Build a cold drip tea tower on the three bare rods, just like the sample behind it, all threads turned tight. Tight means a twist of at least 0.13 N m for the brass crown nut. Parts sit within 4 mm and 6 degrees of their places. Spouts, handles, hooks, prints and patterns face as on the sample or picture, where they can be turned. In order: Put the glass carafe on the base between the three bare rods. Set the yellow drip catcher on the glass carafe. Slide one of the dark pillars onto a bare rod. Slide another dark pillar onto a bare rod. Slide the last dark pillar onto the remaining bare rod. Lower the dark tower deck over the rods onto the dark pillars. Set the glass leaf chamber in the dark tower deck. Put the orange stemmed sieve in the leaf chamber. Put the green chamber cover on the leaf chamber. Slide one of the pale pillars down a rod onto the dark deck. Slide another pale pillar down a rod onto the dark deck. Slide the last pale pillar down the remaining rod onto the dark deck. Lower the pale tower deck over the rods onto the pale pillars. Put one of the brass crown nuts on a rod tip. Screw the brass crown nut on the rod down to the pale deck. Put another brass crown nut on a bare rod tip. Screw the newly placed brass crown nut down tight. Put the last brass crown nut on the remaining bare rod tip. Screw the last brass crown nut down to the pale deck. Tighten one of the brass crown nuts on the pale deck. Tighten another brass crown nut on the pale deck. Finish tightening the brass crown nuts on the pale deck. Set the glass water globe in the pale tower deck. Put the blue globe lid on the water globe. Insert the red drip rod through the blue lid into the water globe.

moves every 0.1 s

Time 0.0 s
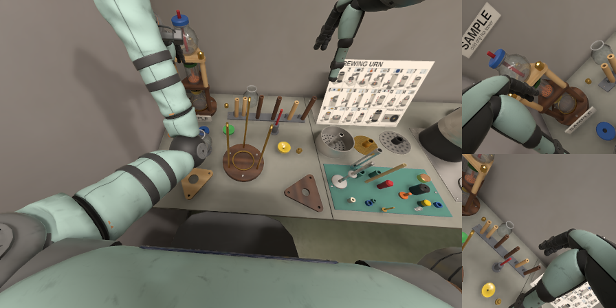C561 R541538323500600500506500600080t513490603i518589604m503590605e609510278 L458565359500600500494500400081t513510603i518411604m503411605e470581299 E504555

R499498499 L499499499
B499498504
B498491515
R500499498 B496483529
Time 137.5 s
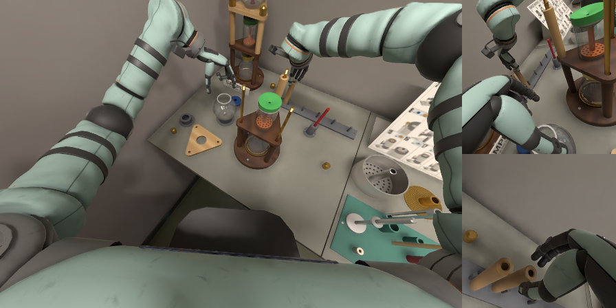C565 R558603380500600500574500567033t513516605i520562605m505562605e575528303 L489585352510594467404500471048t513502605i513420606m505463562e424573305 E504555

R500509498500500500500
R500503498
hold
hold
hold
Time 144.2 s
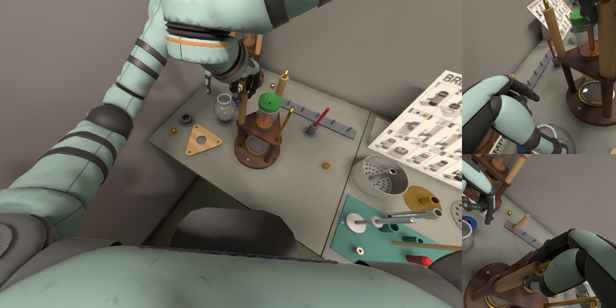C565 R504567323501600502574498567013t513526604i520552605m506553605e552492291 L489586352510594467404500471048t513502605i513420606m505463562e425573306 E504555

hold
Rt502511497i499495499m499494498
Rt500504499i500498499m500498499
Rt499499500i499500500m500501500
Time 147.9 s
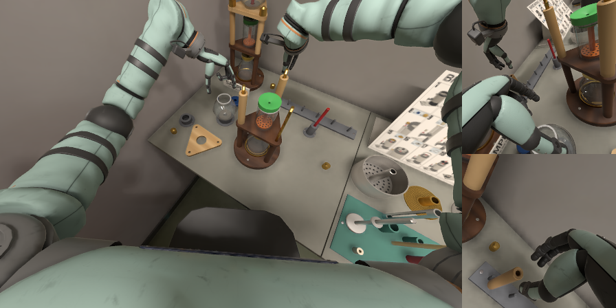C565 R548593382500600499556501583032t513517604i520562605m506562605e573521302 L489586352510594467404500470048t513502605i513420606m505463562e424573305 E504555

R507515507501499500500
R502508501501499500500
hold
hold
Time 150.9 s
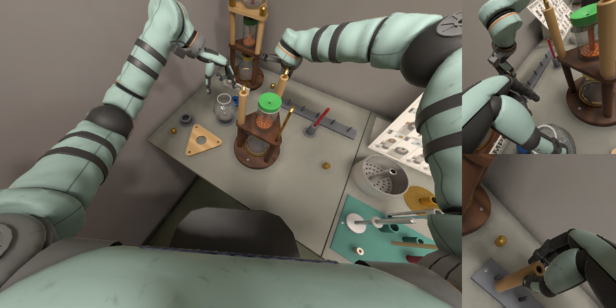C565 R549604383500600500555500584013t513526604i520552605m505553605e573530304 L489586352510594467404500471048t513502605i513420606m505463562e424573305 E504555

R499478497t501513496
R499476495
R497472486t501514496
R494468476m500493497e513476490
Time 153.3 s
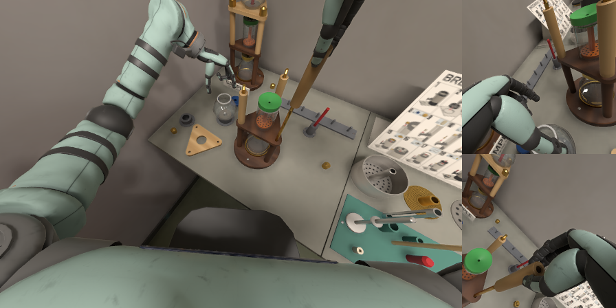C565 R529532307500600501555499584013t513526604i520552605m505552605e587478264 L489585352510594467404500471048t513502605i513420606m505463562e425573306 E504555

hold
hold
hold
Rt500514495
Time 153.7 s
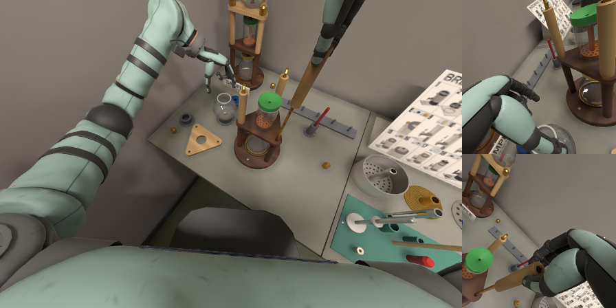C565 R529532307500600500554500584013t513526604i520552605m505552605e587478264 L489585352510594467404500471048t513502605i513420606m505463562e424573306 E504555

R499500500
R498501500501500499500
R498502499
R499502498501500499500
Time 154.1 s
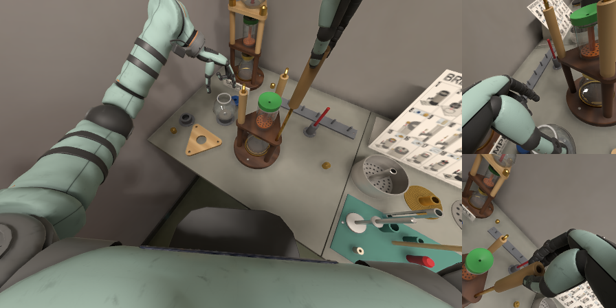C565 R528533307501600501554498584013t512526604i520552605m505552605e586478265 L489585352510594467404500471048t513502605i513420606m505463562e424573306 E504555

R499502499
R500502499
R500502499
hold
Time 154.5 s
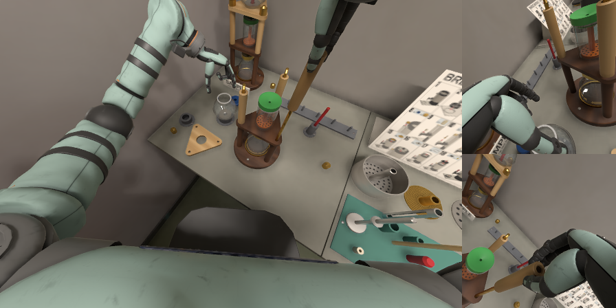C565 R528534307502600502555498584013t512526604i520552605m505552605e586478266 L489585352510594467404500471048t513502605i513420606m505463562e424573306 E504555

hold
hold
R500504498
R501511498
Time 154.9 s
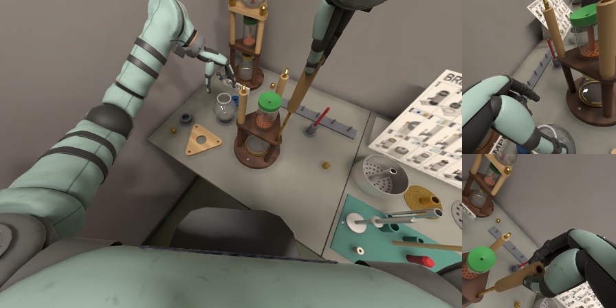C565 R528535307502600502554498584013t512526604i520552605m505552605e586478266 L489585352510594467404500471048t513502605i513420606m505463562e424573306 E504555

R501520498
R500528499
R500534499
R500536499
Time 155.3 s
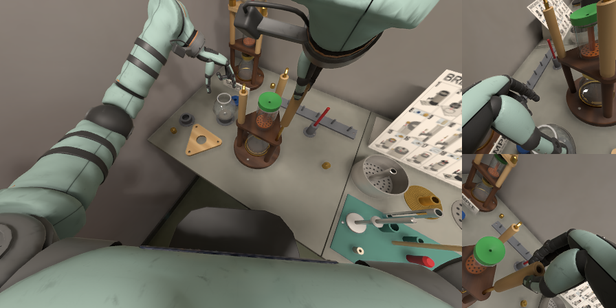C565 R528550307502600502554498584013t512526604i520552605m505552605e585482272 L489585352510594467404500471048t513502605i513420606m505463562e424573306 E504555

R500536499
R500534498
R500525498
R500516499
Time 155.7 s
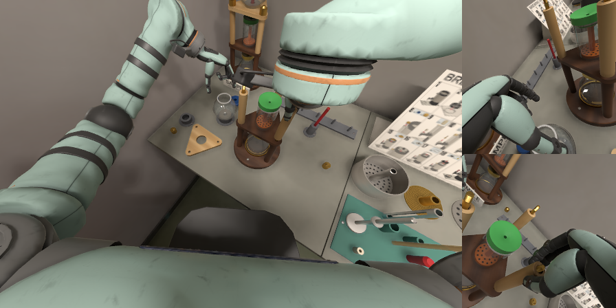C565 R528563307502600502554498584013t512526604i520552605m505552605e582487280 L489585352510594467404500471048t513502605i513420606m505463562e424573306 E504555

R500510499
R500506498
R500502499
hold
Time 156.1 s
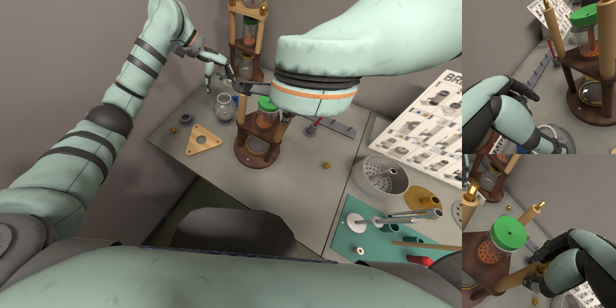C565 R528566307501600502555498584013t512526604i520552605m505552605e581489282 L489585352510594467404500471048t513502605i513420606m505463562e424573306 E504555

hold
Rt500510497i500495498m500495497 L498503496501505500500t500499500i500502500
Rt500503499i500498499m500498499 L495508492503510500500t500493500i500507500
Rt500499500i500501500m500501500 L493511489504514501500t500489500i500511500
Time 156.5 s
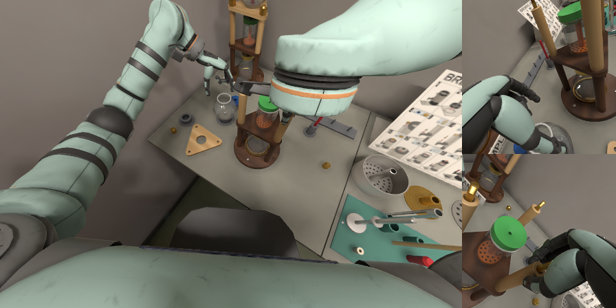C565 R528566307501600502554498584015t512525604i520552605m505553605e581489282 L487588350506595469402500481042t513499605i513424606m505463562e424574305 E504555

Rt500499500i499502500m500501500 L491514488504516501500i500511500
Rt500499500i499502500m500502500 L491515487504517501500t500491500i500503500
R500498499t500498500i500503500m500502500 L492515486505517501500t500499500i499504500
R500492498t500494500i500507500m500506500 L493516486505517500500t500499500
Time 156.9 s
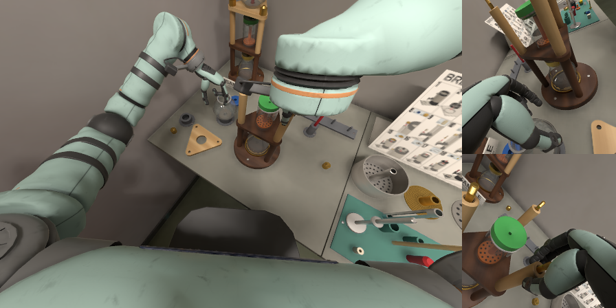C565 R528566307501600502554498584018t512523604i519555605m505555605e581489282 L484595345499597474400500503030t513490605i513431606m505463562e423577303 E504555

R500485498t500492500i500508500m500508500 L493517486504517499500t500499500i500503500e503510495
R501481499t501494500i500506500m500506500 L493517485503518499500e503511494
R501479499 L493517485504518500500i500504499
R500479499 L494517485504517500500t501488498i501513498m500500498
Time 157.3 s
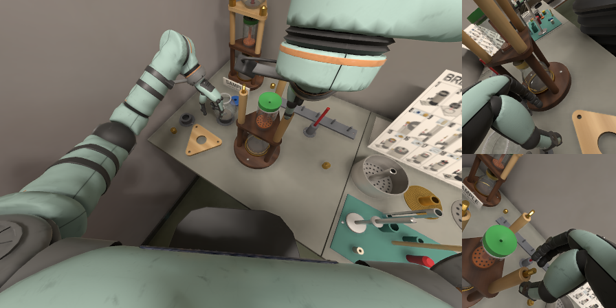C565 R529559307501600502555498584032t513517604i520562605m505562605e583486278 L481603339494598481405500530028t513489605i513434606m505463562e422582301 E504555

R502480499 L494516486503517499500t500498500i500502500m499500500
R511485500500498500500 L493516486503517499500i500496501m500500501
R521491503499497499500 L493514485503517498500m500500501
R528499505499497499500 L494512485503517498500t500503500
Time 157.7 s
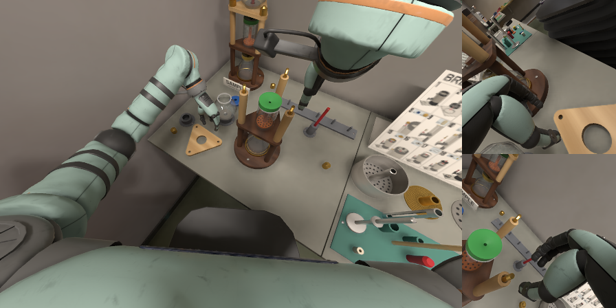C565 R535553308502600501552498585033t513516604i520562605m505562605e589485272 L477612333492599489418500557025t513487605i513434606m505464562e421586298 E504555

R530508508500496500500 L493510487503517498500
R528517513500496500500 L492509487503517498500
R526524516499497500500 L492508487502517497500e493499498
R526529518500498500500 L491507488502517497500e491496500
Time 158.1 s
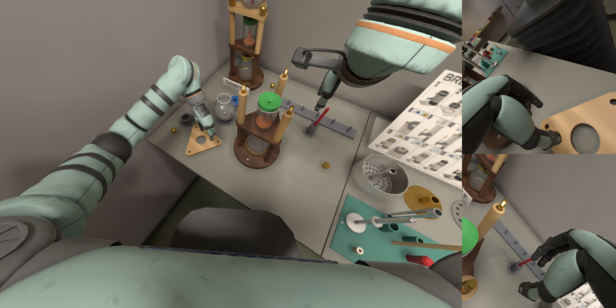C565 R547562315501600500547500588033t513516604i520562605m505562605e601492270 L474616328495600495436500577027t513488605i513434606m505463562e418587296 E504555

R527532518500498500500 L490507488502517497500e490495500
R530533513500497500500 L491507488502518496500e490495500
R534532507501496501500 L492508489502517496500e492495500
R534529502501496501500 L494509491501512498500e494497499
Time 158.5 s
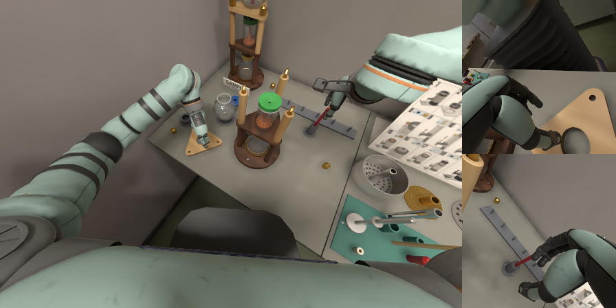C565 R559575320501600500543500590033t513516604i520562605m505562605e611502267 L470620323499600499455500590027t513488605i513434606m505463562e413585295 E504555

R531525498501497501500 L496510494500507499500e497499500
R523519498500497500500 L497507497500503499500e499500500
R514512499
R506505499
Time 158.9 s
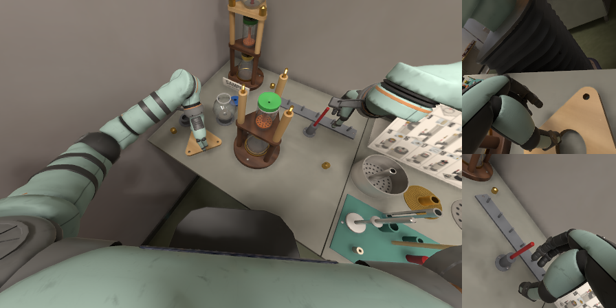C565 R570585320500600500539500592033t513516604i520562605m505562605e618509262 L469623322500600500461500592027t513488605i513434606m505463562e411585295 E504555

R501501499501500500500
hold
R499498498
hold
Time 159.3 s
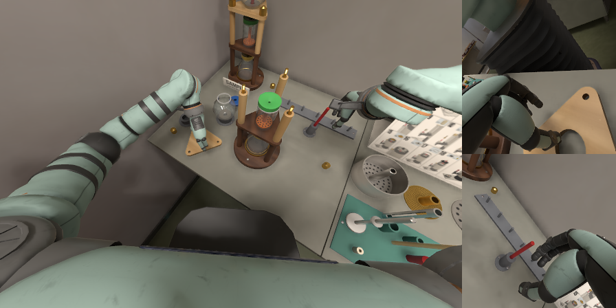C565 R570585320500600500539500592033t513516604i520562605m505562605e619510261 L469623322500600500461500592027t513488605i513434606m505463562e412585295 E504555

R499498499
R498498500
L500499499
R499498499
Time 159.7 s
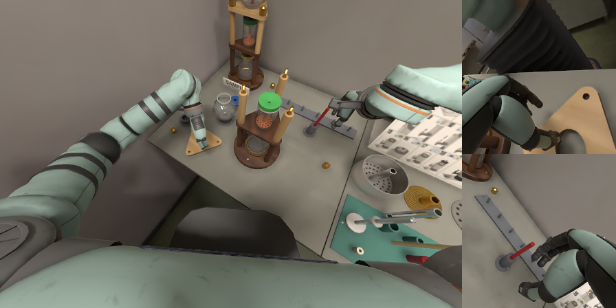C565 R570585320500600500539500592033t513516604i520562605m505562605e618509261 L469623322500600500461500592027t513488605i513434606m505463562e412585295 E504555

hold
hold
L500503499500501500500
L500508500
L500511500
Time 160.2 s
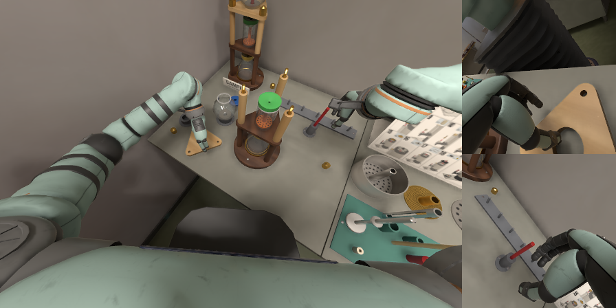C565 R570585320500600500539500592033t513516604i520562605m505562605e618509261 L470626323500600499462501593027t513488605i513434606m505463562e413586295 E504555

L500511499
L500509499
L499505499
L499502499
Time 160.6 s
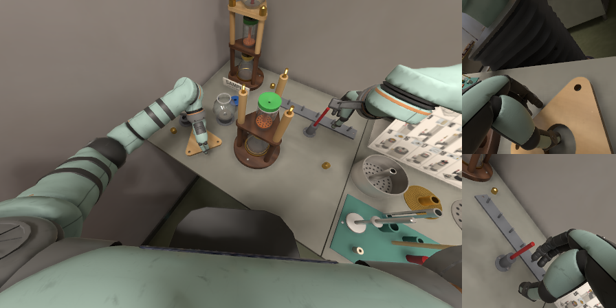C565 R570585320500600500539500592033t513516604i520562605m505562605e618509261 L469630322500600499462501593027t513488605i513434606m505463562e414588293 E504555

hold
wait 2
Lt500494500i500507500
hold
Lt500494500i500507500
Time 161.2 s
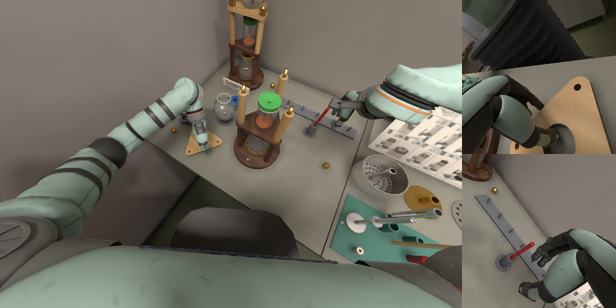C565 R570585320500600500539500592033t513516604i520562605m505562605e618509261 L470630322500600500462500593020t513484605i513439606m505464562e414589293 E504555

Lt500495500i500508500
Lt500495500i500508500
Lt500495500i500508499
Lt500497499
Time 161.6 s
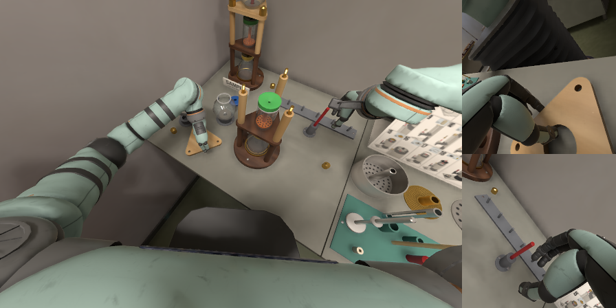C565 R570585320500600500539500592033t513516604i520562605m505562605e618509261 L470630323500600500462501593015t513481605i512444606m505464562e414589293 E504555

Lt501489497i502513496m500500498
Lt502481494i504520493m500500497
Lt502478494i504521492
L500495500t502478494i503522492m500500497
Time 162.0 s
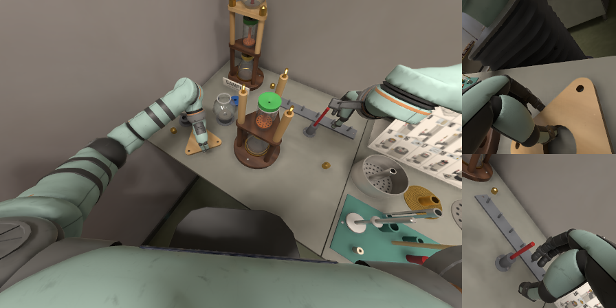C565 R570585320500600500539500592033t513516604i520562605m505562605e618509261 L470630323500600499462501592013t513480604i515446606m505463560e414589293 E504555

L500487500m500500497
L503478501501498500500t502478493i502521492
L508470505501493500500m500500497
L515465509500489500500
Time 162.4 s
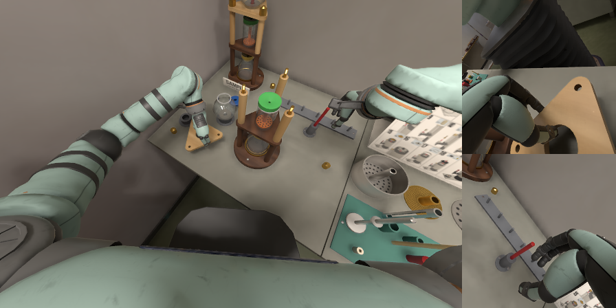C565 R570585320500600500539500592033t513516604i520562605m505562605e618509261 L472622324500600500458500591013t513480605i512446606m505463557e413584296 E504555

L520461513500485500500e510483514
L522460515500482500500t502479494m500500498e512484514
L522461515500482500500e511483513
L521463514500482500500e511484512
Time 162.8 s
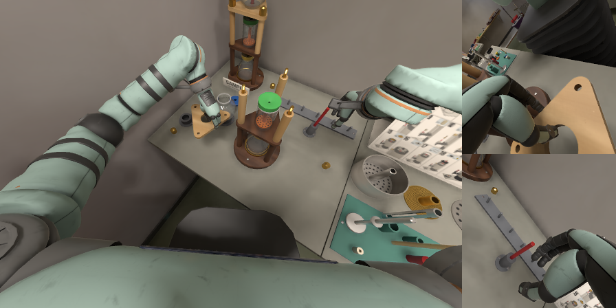C565 R570585320500600500539500592033t513516604i520562605m505562605e618509261 L482603331499600500434500575013t513481605i512446606m505463554e417576302 E504555

L520464514500482499500m500499499
L519465514500482499500
L518466514500482500500
L518467513501482500500
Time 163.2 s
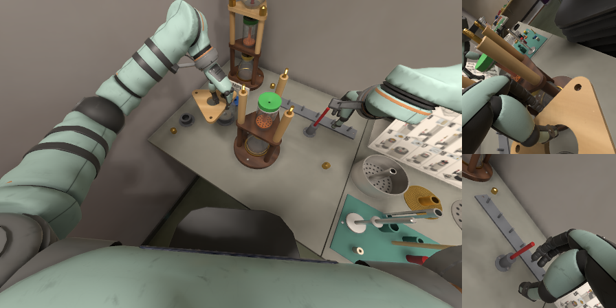C565 R570585320500600500539500592033t513516604i520562605m505562605e618509261 L490590337500600499417500556014t513481605i512446606m505462553e421568307 E504555

L517468512501482499500
L516468512500482499500
L515468512500482500500
L514469511501482500500
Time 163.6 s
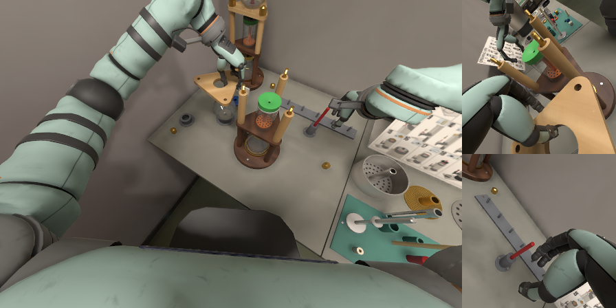C565 R570585320500600500539500592033t513516604i520562605m505562605e618509261 L498576343500600499405500531014t513481605i512446606m505462553e425559311 E504555

L512470510501482500500
L510471509501482500500
L509472508501482499500e506486503
L507473508500482499500t501478493m500500499
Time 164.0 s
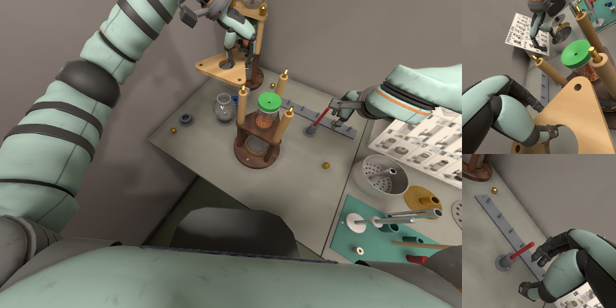C565 R570585320500600500539500592033t513516604i520562605m505562605e618509261 L503563348500600500400500503014t513481605i512446606m505462553e428551313 E504555

L506474507500482500500
L505475505501482500500
L503476504501482500500
L502478503500482500500
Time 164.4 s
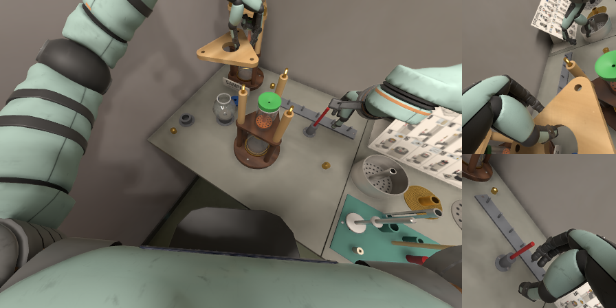C565 R570585320500600500539500592033t513516604i520562605m505562605e618509261 L506553351500600500403500475014t513480605i512446606m505462552e428543313 E504555

L501480501500482500500
L500482500501482500500
L500483499501482500500
L500485498500482500500
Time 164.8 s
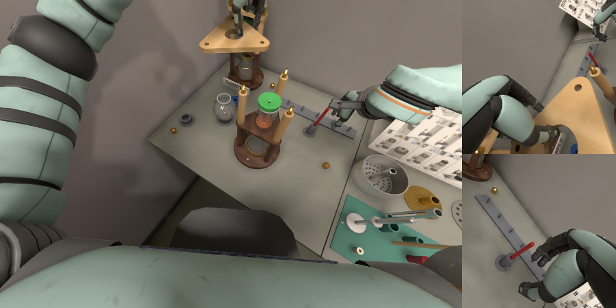C565 R570585320500600500539500592033t513516604i520562605m505562605e618509261 L506545352500600500414500449014t513480605i512446606m505462552e428535313 E504555

L500487496500482500500
L500489495500482500500
L500491494500482500500
L500493493500482500500
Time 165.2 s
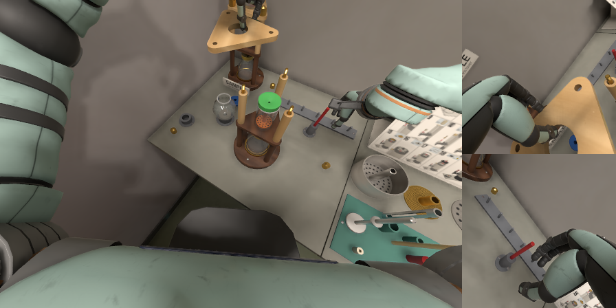C565 R570585320500600500539500592033t513516604i520562605m505562605e618509261 L507541350500600500434500425014t513480605i512446606m505462552e427528312 E504555

L501494492500482500500
L502496491500482500500e504489498
L503497490500482500500e506489498
L503498489500482500500
